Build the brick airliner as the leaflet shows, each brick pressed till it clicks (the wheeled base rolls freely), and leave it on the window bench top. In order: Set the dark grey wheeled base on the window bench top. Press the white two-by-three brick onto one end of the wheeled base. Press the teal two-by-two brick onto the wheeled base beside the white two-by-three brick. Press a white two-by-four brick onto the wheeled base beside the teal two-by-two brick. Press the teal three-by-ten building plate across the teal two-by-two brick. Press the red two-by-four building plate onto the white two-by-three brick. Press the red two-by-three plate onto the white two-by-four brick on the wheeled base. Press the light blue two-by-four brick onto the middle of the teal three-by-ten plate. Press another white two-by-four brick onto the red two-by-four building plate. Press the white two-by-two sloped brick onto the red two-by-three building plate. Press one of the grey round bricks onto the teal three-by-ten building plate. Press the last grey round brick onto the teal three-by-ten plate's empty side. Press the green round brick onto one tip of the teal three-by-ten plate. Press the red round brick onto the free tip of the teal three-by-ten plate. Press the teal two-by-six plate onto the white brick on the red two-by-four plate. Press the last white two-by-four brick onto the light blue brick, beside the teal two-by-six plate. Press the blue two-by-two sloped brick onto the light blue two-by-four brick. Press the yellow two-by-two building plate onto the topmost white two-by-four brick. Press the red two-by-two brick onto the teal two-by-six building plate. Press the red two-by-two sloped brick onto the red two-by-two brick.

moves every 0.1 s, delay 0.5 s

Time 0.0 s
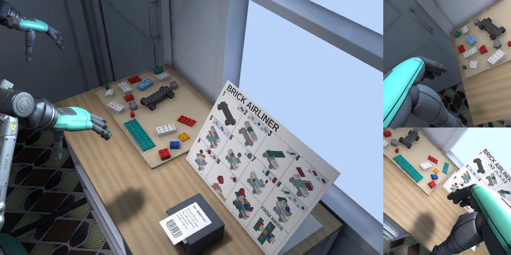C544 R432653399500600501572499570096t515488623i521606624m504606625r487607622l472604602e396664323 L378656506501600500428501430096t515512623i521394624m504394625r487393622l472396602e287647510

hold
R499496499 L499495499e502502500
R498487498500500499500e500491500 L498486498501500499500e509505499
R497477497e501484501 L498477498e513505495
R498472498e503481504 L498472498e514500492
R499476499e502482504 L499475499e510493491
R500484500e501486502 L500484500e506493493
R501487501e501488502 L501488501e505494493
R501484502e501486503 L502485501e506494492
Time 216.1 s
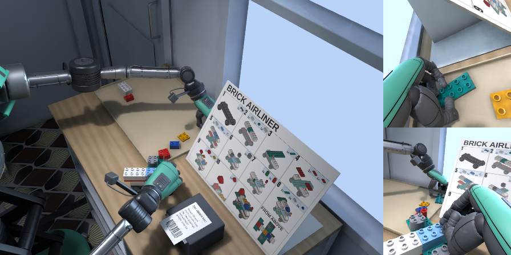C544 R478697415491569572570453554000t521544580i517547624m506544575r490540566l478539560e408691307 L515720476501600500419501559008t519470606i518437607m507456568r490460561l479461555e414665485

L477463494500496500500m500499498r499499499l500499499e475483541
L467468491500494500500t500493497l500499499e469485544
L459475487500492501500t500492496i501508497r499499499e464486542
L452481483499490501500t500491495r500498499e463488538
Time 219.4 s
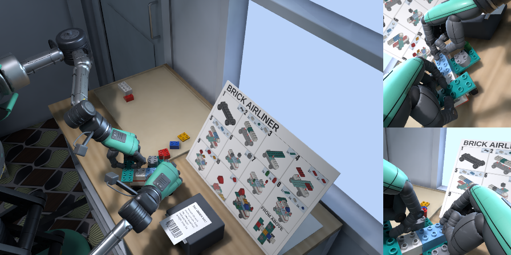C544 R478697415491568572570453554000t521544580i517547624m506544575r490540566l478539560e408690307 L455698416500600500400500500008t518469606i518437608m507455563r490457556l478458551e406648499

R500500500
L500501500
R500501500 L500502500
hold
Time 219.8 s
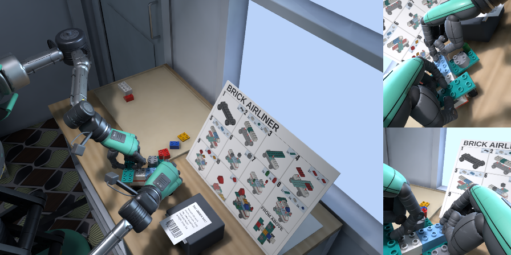C544 R478697415491569572570453554000t521544580i517547624m506544575r490540566l478539560e408690307 L455699416504600498400505504008t518469606i518437608m507455563r490457556l478458551e404650501

R499501500 L500501499
L500500500t500491496i502511494
L499501501
R500501500
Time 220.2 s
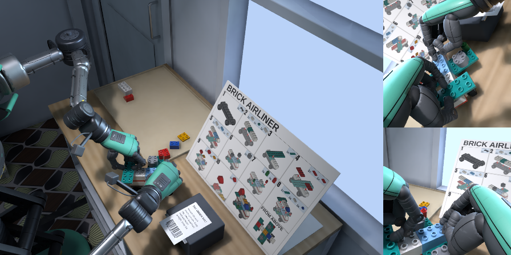C544 R478697415491569572570453554000t521544580i517547624m506544575r490540566l478539560e408691308 L455700416504600498400505504008t518469606i518437608m507455563r490457556l478458551e404650501

hold
L500501500
hold
hold
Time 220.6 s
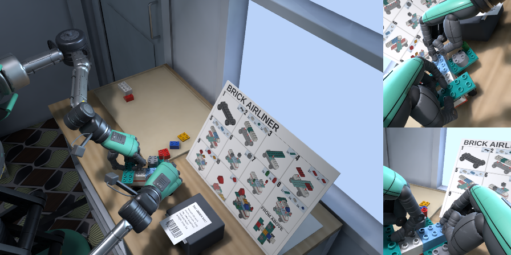C544 R478698415491568572570453554000t521544580i517547624m506544575r490540566l478539560e408691308 L455700416504600498400505504008t518469606i518438608m507455563r490457556l478458551e404650501

hold
R500503500
R500505500 L500503500
R500505500 L500505500
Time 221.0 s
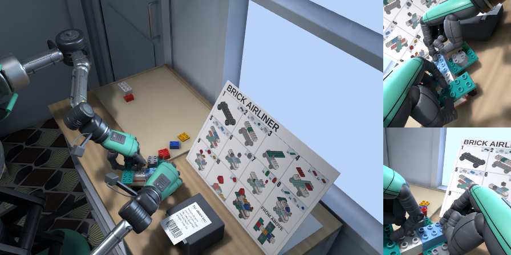C544 R478698415491568572570453554000t521544580i517547624m506544575r490540566l478539560e408691308 L455700416504600498400505504008t518469606i518438608m507455563r490457556l478458551e404650501

R500503500i499503501 L500508500
L500511500
R501504500 L500513500
L500512500500500501500
L499511500t501490497i502511496
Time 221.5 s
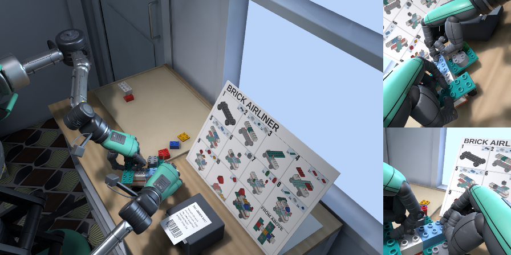C544 R478699415491568572570453554000t521544580i517548624m506544575r490540566l478539560e407691308 L455700416505600498400505504008t518469606i518438608m507455563r490457556l478458551e404650501

R501502501 L499506500
R501501501 L499501500
R501497501 L500501500
R501494500i500501500 L500501500
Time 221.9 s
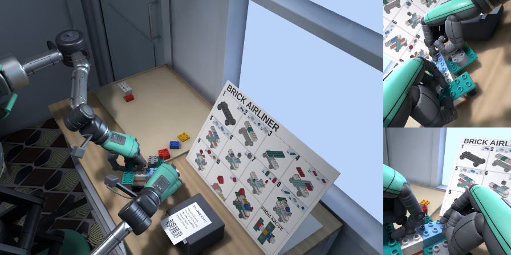C544 R478699415491568573570452553000t521544580i517550625m506544575r490540566l478539560e407692308 L455701416506600497400506504008t518469605i518437607m507455563r490457556l478458551e404651501

R500493500i500500499
Ri500501500
Ri500499500
Ri500502501
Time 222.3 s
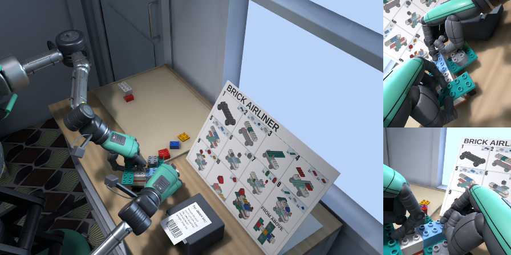C544 R478699415491568572570453554000t521544580i517549625m506544575r490540566l478539560e407691308 L455701416504600497400504504007t518469606i518437608m507455563r490457556l478458551e404651501

Ri500500501
Ri500498500
R500496500499499500500i500498500 Lt500494497i501506497
R500486498498499499500i500497499e505489496 L500500500t500499500i500501500
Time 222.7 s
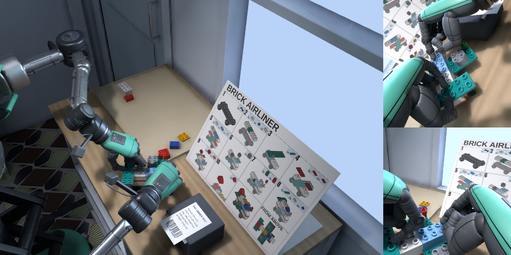C544 R478697415491569572570453554000t521544580i517550624m506544575r490540566l478539560e408691308 L455701416504600497400504504008t518469606i518437608m507455563r490457556l478458551e404651501

R499478493494497496500e506482493 L500499500t500501500i500499500
R496477486488494491500e505478490 Lt500502500i500498500
R494481481483492486500 L500496502t500503500i500497500
R493487477481491482500 L498488507500499500500t500502500m500501503r500501502l500501501
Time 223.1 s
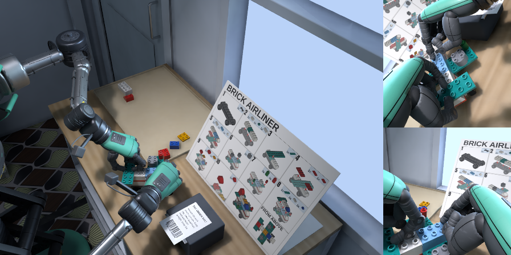C544 R478697415491569572570453554000t521544580i517550625m506544575r490540566l478539560e408690308 L455701416504600497400504504008t518469607i518437608m507455563r490457556l478458551e404651501

R492491474481490479500 L496483518500497500500m500501507r500500504l501503503
R491494474483489478500 L493488536500494500500m500502507r500501504l501502505e476494523
R490496474485489477500 L490495552500491501500m500501507r500502506e463499534
R490499475487489476500 L488499561500490501500m500500505r500502505l500500502e454502536
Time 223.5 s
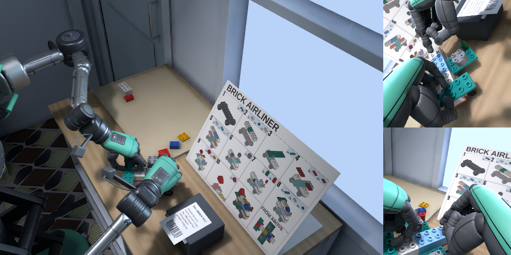C544 R477689410493578563562454564000t521544580i517548624m506544575r490540566l478539560e410682304 L455701416504600498400504504009t518470606i518436608m507455563r490457556l478458551e404651501

R490500474489489475500 L488500564501490501500r500500503l500500502e448505535
R490501473491489474500 L488500564501490501500r500500502e444506531
R491500473493490474500 L488499564501490501500r500500502l500500502e443506524
R491502475495490476500 L488500564501489501500l500500502e443508518
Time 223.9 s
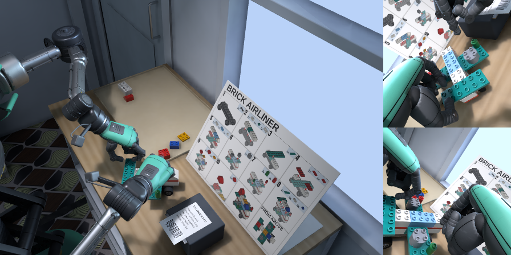C544 R475687399512590541538457582000t521544580i517548624m506544575r490540566l478539560e407676297 L453696427504600498400504498011t518471607i518434608m507457569r490458560l479461555e394649511

R493502479498492479500 L488500565501489501500m500500501
R495504485499494484500 L488501565501490501500l501500502
R497505490500496490500 L489500564500490501500
R499503495500497495500 L489500564500489501500e454506501
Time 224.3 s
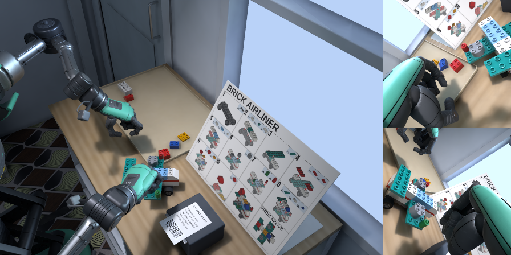C544 R472687387541586532509462592000t521544580i517548624m506544575r490540566l478539560e397675287 L448696454504600498402503483011t518471607i518434608m507456573r490459564l478461557e371651524

L489501565501489501500e460507498
L489503565501490501500e465507496
L489505564500490501500e470505495
L488511563500489501500
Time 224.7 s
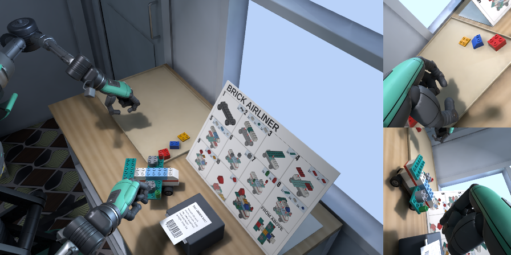C544 R470687379560572534490465593000t521544580i517548624m506544575r490540566l478539560e387674281 L442696481503600499405502468011t518471607i518434608m507456574r490459566l479461559e348654527

L489516560500490500500
L491523553501491500500
L493527541501493500500
L495527525501496500500
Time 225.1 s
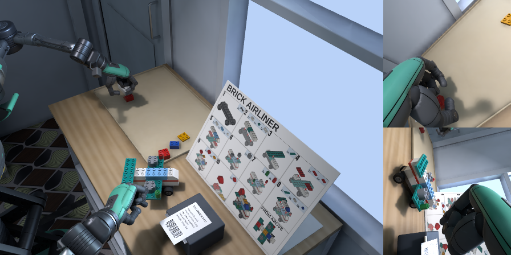C544 R470688378562570535487465593000t521544580i517548624m506544575r490540566l478539560e387674280 L438697505502600500410501456011t518471607i518434608m507456574r490459566l479461560e336656526

L498521511500498500500
L499511503e500503500
L500503500
hold
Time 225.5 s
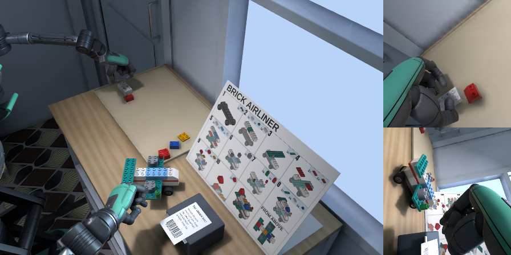C544 R470688378561571535487465593000t521544580i517548624m506544575r490540566l478539560e387674281 L434703530501600499417500444011t518471607i518434608m507456574r490459566l479461560e327657524

hold
L500505500
L501510500
L501512500501500501500
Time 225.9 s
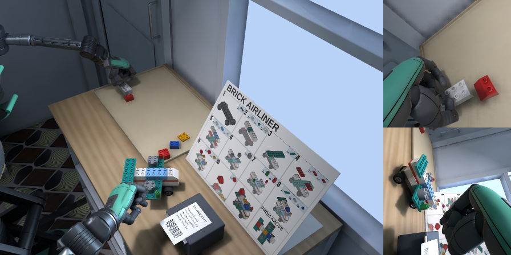C544 R470688378561571535487465593000t521544580i517548624m506544575r490540566l478539560e387674281 L432712537500600499420500440011t518471607i518434608m507456574r490459566l479461560e327657524

L501509500
L500505500
hold
hold
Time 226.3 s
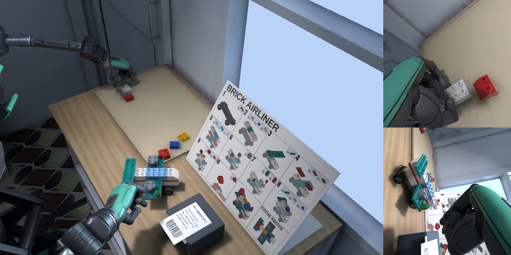C544 R470688378561571535487465593000t521544580i517548624m506544575r490540566l478539560e387674281 L432714537501600500420500440011t518471607i518434608m507456574r490459566l479461560e327657524

hold
Lt500495500i500505500
hold
Lt500498500
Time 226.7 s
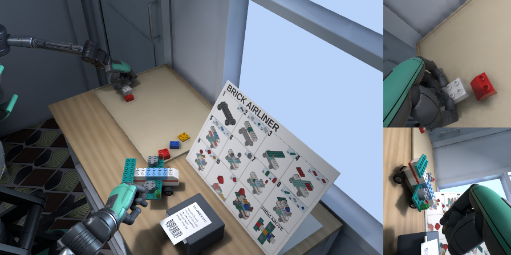C544 R470688378561571535487465593000t521544580i517548624m506544575r490540566l478539560e387674281 L433716537500600501420500440011t518471607i518435608m507456574r490459566l479461560e328657524

Lt500499498i500501499
Lt501495497i501505497m500500498r500500498l500500498
Lt501491496i502508496m500500497r500500497
Lt501490496l501500497
Li502509496m500500497r500500497l501500497
Lm500500497r500500497
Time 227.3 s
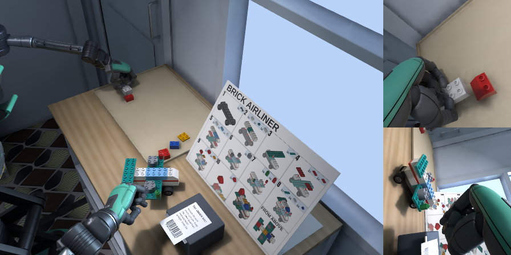C544 R470688378561571535487465593000t521544580i517548624m506544575r490540566l478539560e387674281 L433716537500600501420501440009t517471607i518437608m507456574r490459566l479461560e328657524

Lm500500497l500500498
Lm500500497r500500497l500500498
L500500500
L500494499500501500500m500500497r500499497l500499498
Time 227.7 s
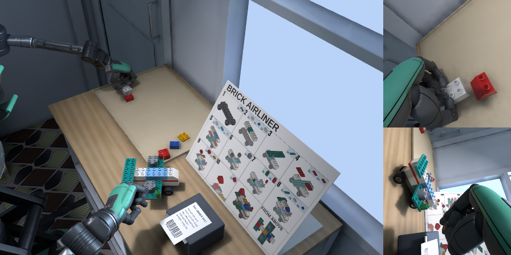C544 R470688378561571535487465593000t521544580i517548624m506544575r490540566l478539560e387674281 L433716537500600501420500440009t518470607i518436607m507456571r490459563l479461557e328657524

L500482498
L502469492500504500500m500500497l500499498
L505461481500510500500m500500497r499499498
L509461468500517500500
L513467455500524500500e511503503
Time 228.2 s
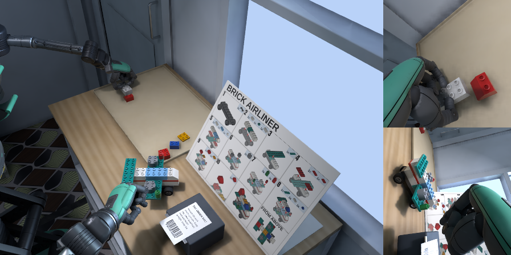C544 R470688378561571535487465593000t521544580i517548624m506544575r490540566l478539560e387674281 L433716537500600500420500440008t518470606i518437607m507456567r490460559l479461554e328657524

L516475446499528501500m500499499r500499499l500499499
L517482442499530501500
L517488440499531500500
L517491439499531500500
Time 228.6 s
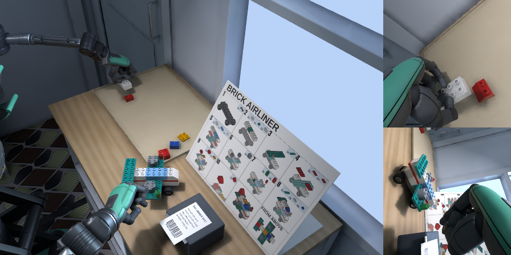C544 R470688378561571535487465593000t521544580i517548624m506544575r490540566l478539560e387674281 L434705534500600501416501446007t518469607i519437607m507456564r490459557l479460552e327656524

L517494439499531500500
L518497439499532500500
L518498439499532500500
L518499440499531500500
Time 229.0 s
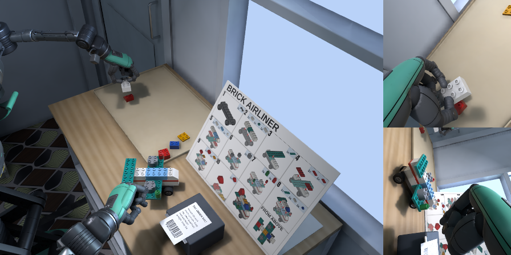C544 R470688378561571535487465593000t521544580i517548624m506544575r490540566l478539560e387674281 L440694513499600501402500481008t518469607i519437607m507455563r490458556l478459551e333656526

L518500440499531499500
L517500439499531499500e552492488
L517500439499532500500
L518499440499532500500
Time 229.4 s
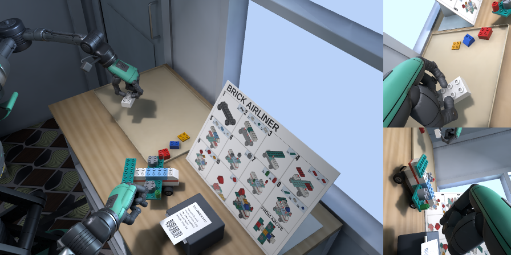C544 R470688378561571535487465593000t521544580i517548624m506544575r490540566l478539560e387674281 L448691484499600501405499532008t518469607i519437607m507455562r490457556l478459551e352653527

L518500440499531500500
L518501439499531500500e556499464
L517500442499530499500e552499459
L515500446500528499500e545501457
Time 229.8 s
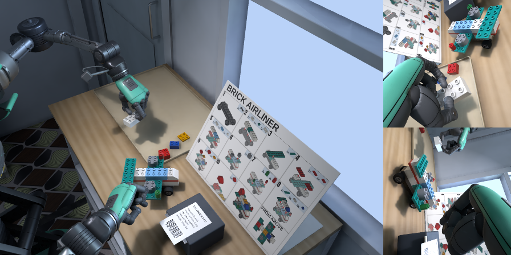C544 R470688378561571535487465593000t521544580i517548624m506544575r490540566l478539560e387674281 L456691458500600501430499571008t518469607i519437607m507455562r490457556l478459551e375650522

L512502456499523499500e535504461
L508507470499516500500
L505507484499509500500
L502504494
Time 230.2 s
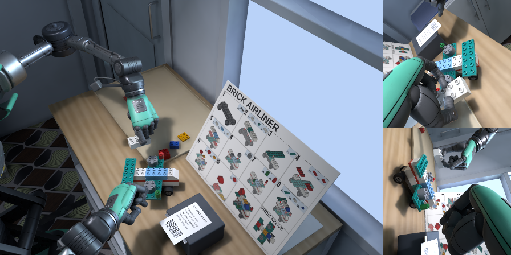C544 R470688379561571535487465593000t521544580i517548624m506544575r490540566l478539560e387674281 L464691432499600501469499595008t518469607i519437607m507455562r490457556l478459551e398650508

L500501499500500499500
hold
hold
L498504501501501498500
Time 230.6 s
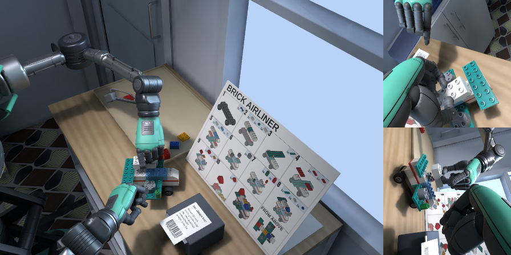C544 R470688378561571535487465593000t521544580i517548624m506544575r490540566l478539560e387674281 L468693416499600500498500600008t518469607i519437607m507455562r490457556l478459551e409652495

L497508502502501497500
L498507502
L499504501
Lt501494497i500506498r500499500
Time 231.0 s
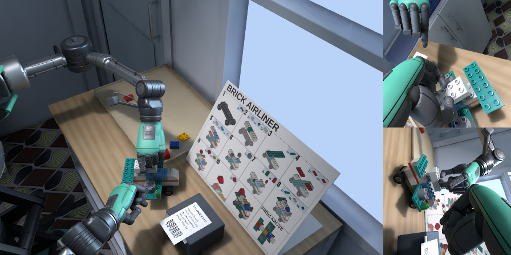C544 R470688378561571535487465593000t521544580i517548624m506544575r490540566l478539560e387674281 L468694415500600500499500600008t518469607i519437607m507455562r490457556l478459551e409652494

L499501500t501497498i500503499
L499500500
L499500500m500500501
L499500500
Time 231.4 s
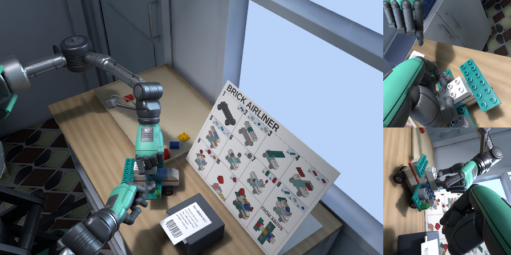C544 R470688378561571535487465593000t521544580i517548624m506544575r490540566l478539560e387674281 L468696416503600502500498600008t518469607i519437607m507455562r490457556l478459551e409653495

L499501500
hold
L500502499
L500502500t500496498i501505498
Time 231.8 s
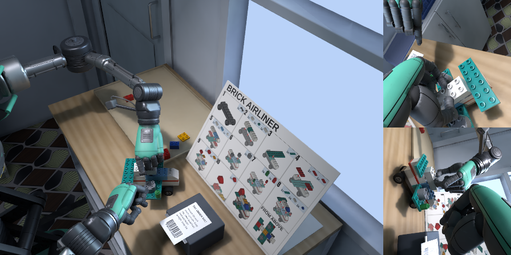C544 R470688378561571535487465593000t521544580i517548624m506544575r490540566l478539560e387674281 L468697416503600502500498600008t518469606i518437607m507455562r490457556l478459551e409653496

L500502501t500495498
Lt500494497i501506498
L501502500t500493497i501507498m500500499
Lt500492496i501508497
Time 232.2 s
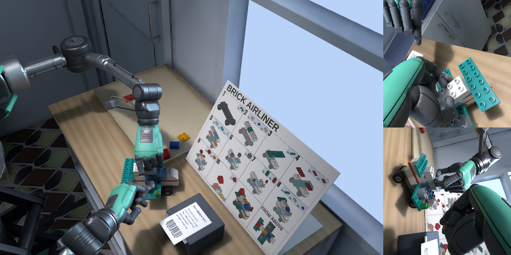C544 R470688378561571535487465593000t521544580i517548624m506544575r490540566l478539560e387674281 L467697416503600502500498600008t519469606i518437607m507455563r490457556l478459551e409653496

Lt500491496
Li501509497
hold
hold
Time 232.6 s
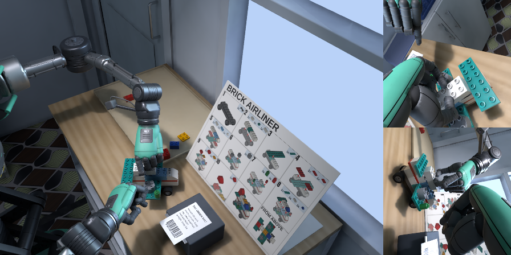C544 R470688378561571535487465593000t521544580i517548624m506544575r490540566l478539560e387674281 L467697416503600502500498600008t519469606i518437607m507455563r490457556l478459551e408653496

L500500500
L500498500
L500498500
Lt500493497i501507497
Lt500495498i501504498
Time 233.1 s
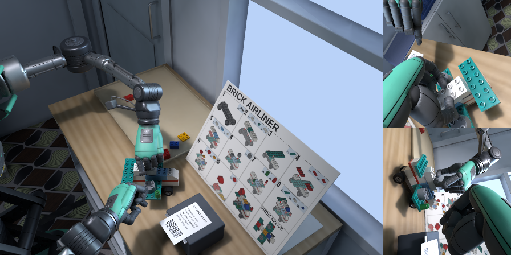C544 R470688378561571535487465593000t521544580i517548624m506544575r490540566l478539560e387674281 L468697416503600502500498600008t518469606i518438607m507455562r490457556l478459551e409653496

Lm500500501
L499499500500501500500
L500499500498504501500
L500499499496506501500
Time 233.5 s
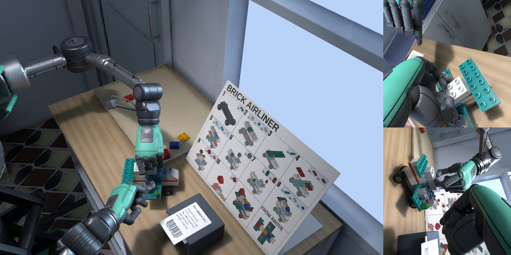C544 R470688378561571535487465593000t521544580i517548624m506544575r490540566l478539560e387674281 L468697416503600502500498600008t518469607i518438608m507455562r490457556l478459551e409653496

hold
L499500499499502500500
hold
L498500500
hold
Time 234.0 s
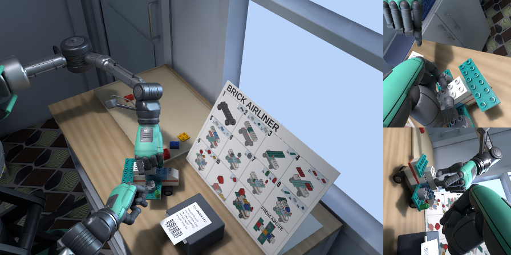C544 R470688378561571535487465593000t521544580i517548624m506544575r490540566l478539560e387674281 L468696416502600500503500600008t518469607i518438608m507455563r490457556l478459551e409654495

L499501501
L500501501
L500501501
L500501500
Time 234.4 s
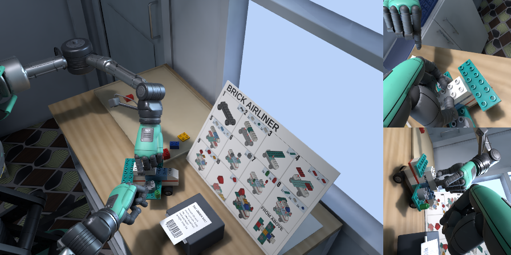C544 R470688378561571535487465593000t521544580i517548624m506544575r490540566l478539560e387674281 L467696415502600498506502600008t518469607i518438608m507455563r490457556l478459551e409654495

L500501498
L500501499
Lt499495498i501506497
Lt499494498i501507497
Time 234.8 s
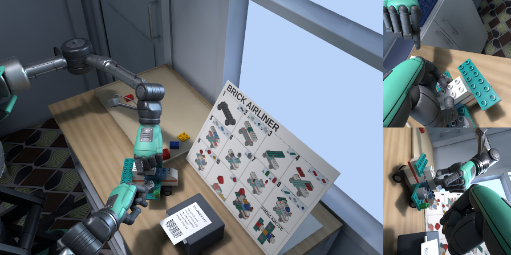C544 R470688378561571535487465593000t521544580i517548624m506544575r490540566l478539560e387674281 L467697415502600498506502600008t518469607i518438608m507455563r490457556l478459551e409655495

L500501500t499493497i501508496
Lt500492497i502509496
Lt500491496i502509495m500500499
Lt500490496i502510495
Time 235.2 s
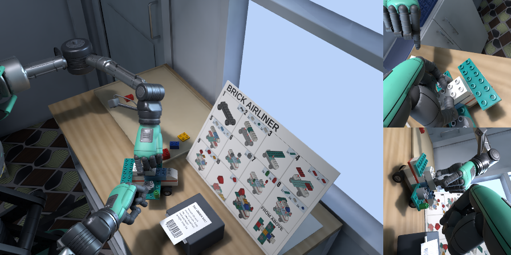C544 R470688378561571535487465593000t521544580i517548624m506544575r490540566l478539560e387674281 L467697415502600498506502600008t518469607i518438608m507455563r490457556l478459551e409655495

L500499500
L500497500
L500496500t500492497i502509496
Lt499495498i501506497
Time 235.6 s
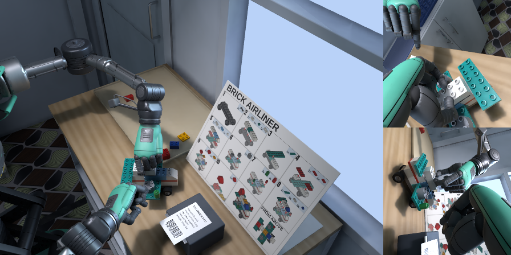C544 R470688378561571535487465593000t521544580i517548624m506544575r490540566l478539560e387674281 L467697415502600498506502600008t518469607i518438608m507455563r490457556l478459551e409655495

Lt499496498i501505497
Lm500500501
hold
L499501500501498500500l500500501
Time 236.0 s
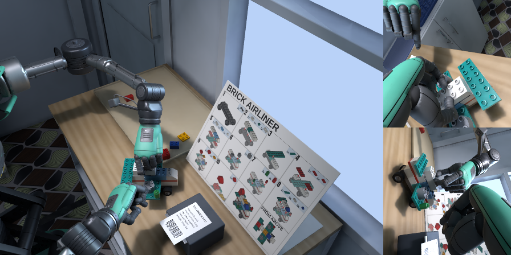C544 R470688378561571535487465593000t521544580i517548624m506544575r490540566l478539560e387674281 L467696415502600498506502600008t518469607i518438608m507455562r490457556l478459551e409654495

L499502499501497500500
L499501499501497500500
L499500500
L499500500
